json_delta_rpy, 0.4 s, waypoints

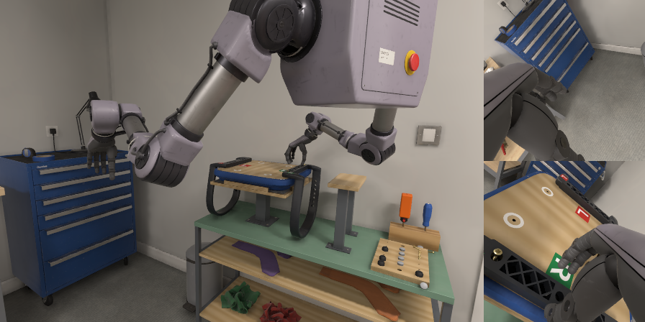R 546 -387 1045, 0 0 -100, 91 42 0, 51, tips 15 14 124, 23 79 125, 5 81 125, -14 80 121, -35 81 110. L 592 425 1066, 0 0 -100, -100 0 0, 96, tips 15 12 123, 26 -105 124, 5 -106 125, -16 -106 122, -40 -102 103. Base. Camera -365 529 1263, 82 -54 -17, -55 -84 2

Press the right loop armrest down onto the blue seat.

{"right": {"position": {"x": 0.7, "y": 0.2, "z": -5.2}, "thumb": {"thumb_x": 0.2, "thumb_y": -0.5, "thumb_z": 0.0}, "index": {"index_x": 0.0, "index_y": 1.0, "index_z": 0.0}, "middle": {"middle_x": 0.0, "middle_y": -1.4, "middle_z": 0.0}, "ring": {"ring_x": -0.3, "ring_y": -0.2, "ring_z": 0.0}, "little": {"little_x": 0.4, "little_y": 0.5, "little_z": 0.1}}, "left": {"position": {"x": 0.1, "y": 0.2, "z": -0.3}}, "base": {"forward": -0.1, "left": 0.0, "turn_left": 0.0}}
